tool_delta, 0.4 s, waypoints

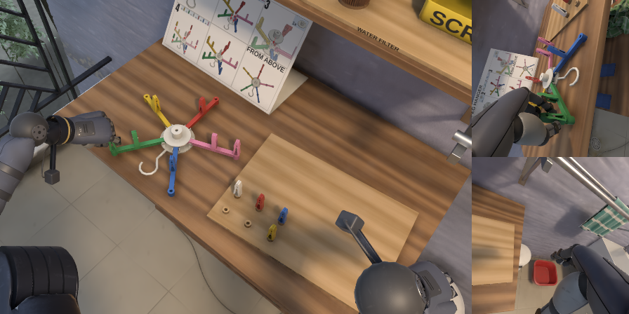R 278 675 199, 0 100 0, 92 0 40, 96, tips 15 -12 123, 21 106 124, 4 106 125, -13 107 122, -28 104 102. L -285 905 643, 0 89 45, -97 10 -21, 0, tips 21 -44 123, 23 -72 128, 6 -36 71, -10 -40 66, -21 -39 60. Camera 957, 4 83 56, 100 -4 0

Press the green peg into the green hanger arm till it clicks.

R502500500500500500500 L507504514499501500500t499499499i500504499m500500502r500501501l500500500
